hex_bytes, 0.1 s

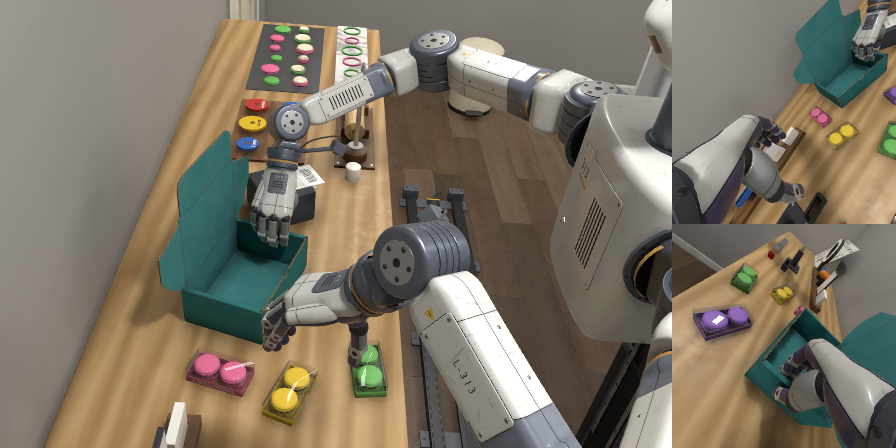R -48 829 989, 0 100 1, -15 1 -99, 5, tips 15 34 124, 21 54 126, 4 53 125, -12 50 121, -28 50 109. L 22 609 534, 0 100 0, 90 0 -44, 74, tips 15 -2 124, 21 -91 125, 4 -92 125, -12 -92 122, -28 -94 108. Camera 893, 4 62 78, 100 -7 0

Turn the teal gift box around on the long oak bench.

7FC80A7FD81A7FF770FFF800800800800800800800800800800800800800800800800800800800800800393800800800800800800800800800800800800800800800
